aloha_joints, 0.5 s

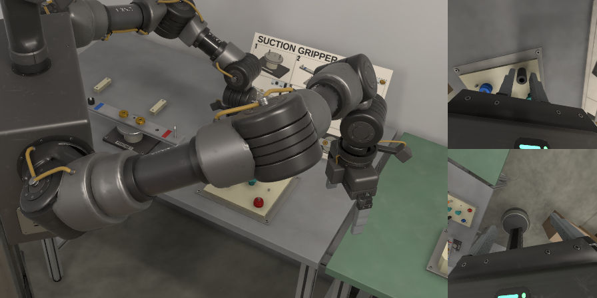R joints 126 25 -126 89 -72 32 148, 574 -268 418, 0 0 -100, 0 -100 0, 110. L joints 74 32 -109 75 -60 -6 -118, 545 306 42, 0 0 -100, 95 33 0, 31. Torso joints 941. Base. Camera 104 -1017 1311, 22 71 -67, 96 -26 3
[1.298, 0.558, -1.904, 1.303, -1.052, -0.101, -2.051, 0.28, 2.196, 0.441, -2.204, 1.548, -1.249, 0.565, 2.590, 1.00, 0.941, 0.000, 0.000, 0.000]

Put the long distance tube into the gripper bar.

[1.297, 0.560, -1.904, 1.307, -1.052, -0.103, -2.050, 0.00, 2.196, 0.441, -2.205, 1.548, -1.249, 0.565, 2.590, 1.00, 0.941, 0.000, 0.000, 0.000]
